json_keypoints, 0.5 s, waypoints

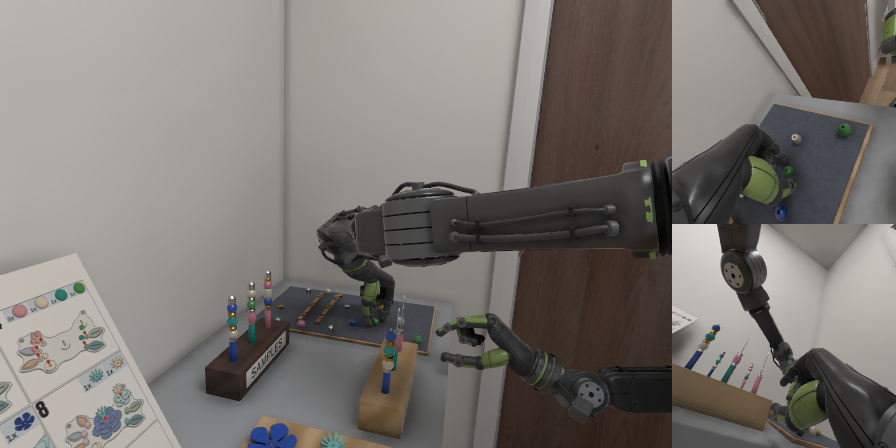R 415 157 58, 69 68 -26, 31 5 95, 15, tips 15 26 125, 15 68 125, 7 43 74, -10 40 66, -22 39 60. L 612 150 23, -1 0 -100, -15 99 1, 9, tips 15 -30 124, 15 -65 125, 7 -43 75, -10 -40 66, -21 -39 59. Base. Camera -19 677 404, 82 -54 -21, -54 -84 3
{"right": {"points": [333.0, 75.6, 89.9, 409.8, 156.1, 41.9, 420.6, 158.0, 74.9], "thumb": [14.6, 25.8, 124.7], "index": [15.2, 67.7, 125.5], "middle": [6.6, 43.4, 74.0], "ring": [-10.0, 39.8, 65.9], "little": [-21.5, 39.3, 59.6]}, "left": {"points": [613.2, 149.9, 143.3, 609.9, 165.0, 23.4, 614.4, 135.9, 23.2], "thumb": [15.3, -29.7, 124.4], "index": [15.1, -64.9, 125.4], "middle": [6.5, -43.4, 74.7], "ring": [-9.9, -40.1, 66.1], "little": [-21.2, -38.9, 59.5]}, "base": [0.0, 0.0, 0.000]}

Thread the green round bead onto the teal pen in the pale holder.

{"right": {"points": [333.9, 74.0, 90.0, 410.0, 155.3, 42.1, 420.7, 157.3, 75.0], "thumb": [14.7, 25.7, 124.7], "index": [15.1, 68.5, 126.0], "middle": [6.3, 43.7, 74.9], "ring": [-10.0, 39.8, 65.4], "little": [-20.7, 38.6, 59.8]}, "left": {"points": [614.0, 150.3, 143.9, 610.7, 161.9, 24.0, 614.2, 139.5, 23.9], "thumb": [15.3, -33.7, 123.8], "index": [16.2, -58.4, 125.4], "middle": [6.4, -43.5, 74.5], "ring": [-9.7, -40.2, 66.2], "little": [-21.4, -38.9, 59.1]}, "base": [0.0, -0.2, 0.000]}
